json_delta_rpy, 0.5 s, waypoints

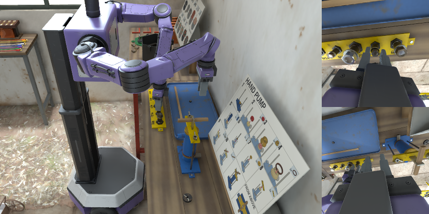R 525 -242 272, 0 0 -100, 9 -100 0, 26. L 345 -84 60, 0 1 -100, -21 -98 -1, 28. Base. Camera 339 -1198 931, 1 79 -62, 100 0 2

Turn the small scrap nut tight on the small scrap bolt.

{"right": {"position": {"x": 0.3, "y": -0.2, "z": 0.5}}, "left": {"position": {"x": 0.6, "y": -0.2, "z": 0.6}, "rotation": {"roll": 0.1, "pitch": 0.0, "yaw": 38.7}, "grip": 0.00}, "base": {"forward": 0.1, "left": 0.0, "turn_left": 0.0}}
